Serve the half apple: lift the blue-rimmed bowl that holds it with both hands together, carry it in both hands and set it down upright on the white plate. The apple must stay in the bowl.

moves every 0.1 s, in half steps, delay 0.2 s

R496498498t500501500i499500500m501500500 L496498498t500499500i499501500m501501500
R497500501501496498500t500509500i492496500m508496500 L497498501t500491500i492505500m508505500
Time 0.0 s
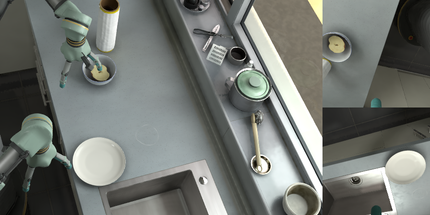C559 R465859396500600500544500590142t500418647i571541647m429541647e417816348 L484854486500600500456500410142t500582647i571459647m429459647e433794536

R497502505503492499500t500512500i490494500m510494500 L496500503501498498500t500488500i490506500m510506500
R500508513505482498500t500511500i491494500m509494500 L496504507499494497500t500489500i490506500m510506500
R499514522508470498500t500508499i491495499m509495499 L494508511500492496500t500492500i491505500m509505500
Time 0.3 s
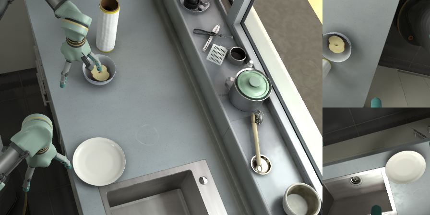C559 R465859396500600500543500590136t500424647i566538647m434538647e417817348 L484855487500600500456500410136t500576647i566462647m434462647e433794536

R503522533510458494500t500506500i491495500m509495500 L495512518498488495500t500494500i490505500m510505500
R503528540514446491500t500505500i491495500m509495500 L493516521499484493500t500495500i490505500m510505500
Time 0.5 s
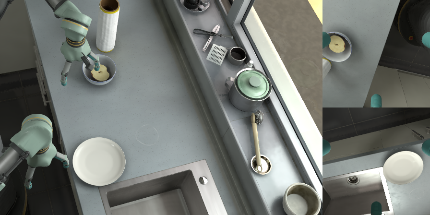C559 R466860398500600502538498592122t500431647i560534647m440534647e418818348 L484855487501600500458500409122t500569647i560466647m440466647e433795537

R505532546516438488500t500506500i490494500m510494500 L493520526498480492500t500495500i490506500m510506500
R506536548516434486500t500507500i490494500m510494500 L493526530498478490500t500493500i490506500m510506500
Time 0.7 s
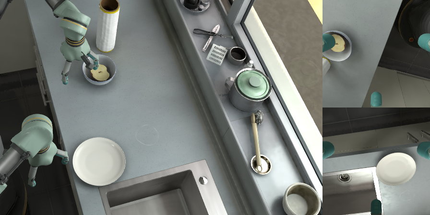C559 R466861400501600504529496596113t500434647i555532647m445532647e418819348 L484856488502600500460501408113t500566647i555468647m445468647e432795538

R507536551517434484500t500508500i490494500m510494500 L492530536498474490500t500492500i490506500m510506500
R507536551516434483500t500508500i490494500m510494500 L492534541498472487500t500492500i490506500m510506500
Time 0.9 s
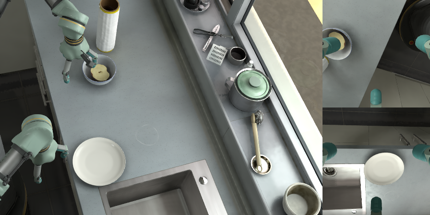C559 R467865405504599511506489599099t500438647i548528647m452528647e421825347 L483859491505600499467501406099t500562647i548472647m452472647e430798543

R507536551515434481500t500508500i490494500m510494500 L493534544496470486500t500492500i490506500m510506500
R505536550516434479500t500508500i490494500m510494500 L492536545496468486500t500491500i490506500m510506500
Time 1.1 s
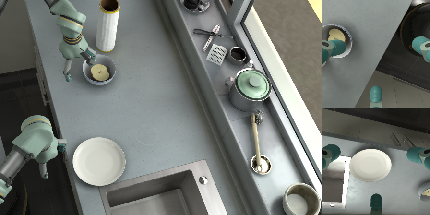C559 R468869410505598517485484598087t500443647i542525647m457525647e422829347 L483862495508600499475501403087t500557647i542476647m458476647e428801547

R505536550514434478500t500508500i489494500m511494500 L492536545496468486500t500491500i489506500m511506500
R507536551513434475500t500511500i495497500m505497500 L492538545496468486500t500489500i489506500m511506500
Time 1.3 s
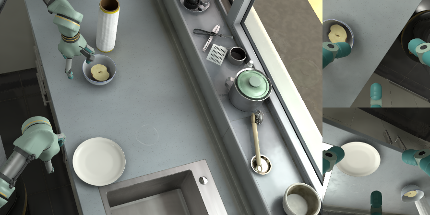C559 R469872415507597522465482592075t500448647i537521647m463521647e424833347 L483865499513599499484501401074t500552647i536479647m464479647e426804552

R508536549512436473500t500512500i495497500m505497500 L493538544493470487500t500488500i495503500m505503500
R507536551513436471500t500512500i497498500m503498500 L493538544493470487500t500487500i495503500m505503500
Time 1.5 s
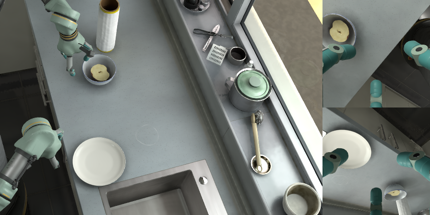C559 R470875420508596528446481582062t500454647i530518647m469518647e426837348 L483869503517599499494500400061t500546647i530483647m470483647e423808556

R507536551512438470500t500503500i495497499m505497499 L492536545493468487500t500487500
R505536550512438468500t500511497i484491494m516491494 L490536544493468487500t500496499i493504498m507504498
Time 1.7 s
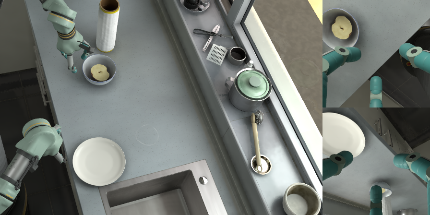C559 R471879424510594533429483568054t500462647i529517647m471517647e427841348 L482872507521598498503497400050t500538647i526485647m474485647e420813560

R506536548512440465500t500504499i496498499m504498499 L490536544491468486500t500489495i483510492m517510492
R508536549510440464500t500512497i490494496m510494496 L491538543491470486500t500495498i496503498m504503498
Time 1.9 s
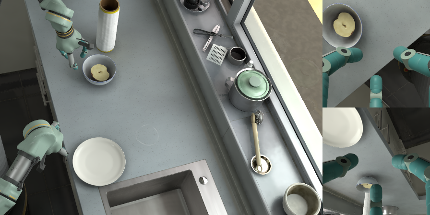C559 R472882429511592539416488553047t500465647i526515646m474515646e428846349 L482876511525597498513495401041t500530647i524486647m476486647e417816563

R507536551509440462500t500499502i508505503m492505503 L493538544490470488500t500489497i491505496m509505496
R507536551509442462500 L492538545490470488500t500502503i509495504m491495504
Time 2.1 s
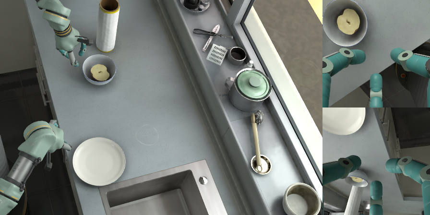C559 R472885434513589544407496536033t500471645i519511644m481511644e429850349 L481879515529596498522491403024t500526644i515491643m485491643e413820566

R507538551508442459500t500495502 L492538545489470487500
R507536551509444457500i504502501 L490538544489470487500
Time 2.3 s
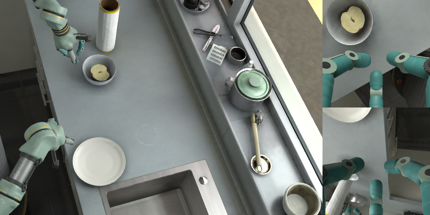C559 R473889439514586549402506518034t500473646i520512645m480512645e430854351 L481883519533595498530487406019t500521644i514492643m486492643e409823568

R505538550508446455500 L493538544487470486500
R505536550508446455500 L493538544487470486500t500501500
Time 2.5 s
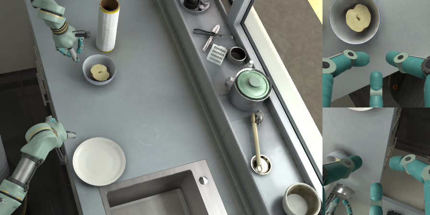C559 R474892443516583554402518501044t500470647i526515647m474515647e431859352 L481887523536593497538482409032t500525646i520488646m480488646e404825570

R507536551508448452500 L494538545486472488500
R509536550506450451500 L494538545486472488500
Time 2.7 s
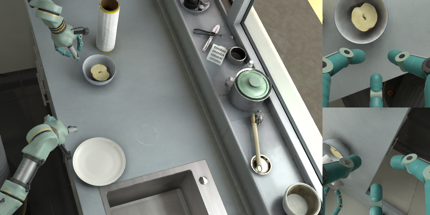C559 R475896448517579559406531485045t500469647i526515647m474515647e431863353 L481890527541591497545477414035t500526647i522487646m478487646e400827571

R507538551507450449500 L495540543486472488500
R507538551505452448500 L496542541486474488500
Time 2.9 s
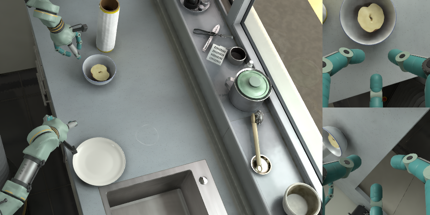C559 R476899453518575563415545472045t500469647i526515647m474515647e432868355 L480894531544590497552472419036t500527647i522487646m478487646e396829572

R507536551506454446500 L499542536486476488500
R508536549504456446500 L503542533487478491500
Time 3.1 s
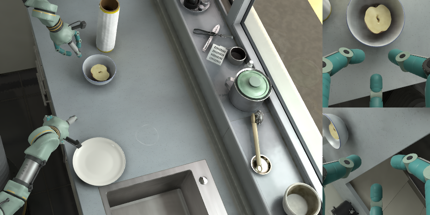C559 R477902458519571568428557460045t500469647i526515647m474515647e432872357 L480898535548588497557466425036t500527647i522487646m478487646e392832573

R508536549503458447500 L505542530489480492500
R509536550503464452500 L506540526492484494500e497536510
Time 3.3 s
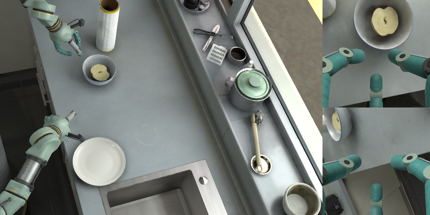C559 R478906462521567572445568452045t500469647i526515647m474515647e432876359 L481902538551586496561461431036t500527647i522487646m478487646e390835574

R508536552503472461500 L508536520494488494500
R509536550503480470500 L508530515496492495500
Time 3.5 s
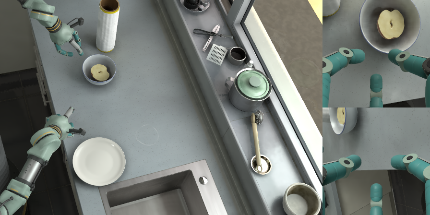C559 R479909467522563575463576447045t500469647i526515647m474515647e432880362 L481906541553585496564457437036t500527647i522487646m478487646e389838574

R508532545501488480500 L508526511497494496500
R507528538 L507520508
